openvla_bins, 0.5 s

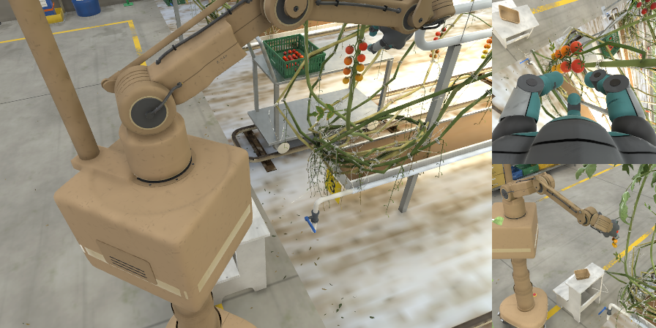R 405 -379 1129, -35 9 93, 62 -72 31, 36, tips 0 -29 120, 24 14 119, -24 14 119. Camera 1874, -6 -76 -65

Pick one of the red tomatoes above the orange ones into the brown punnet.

121 124 146 129 129 127 69 128 128 128 128 128 128 128 128 128
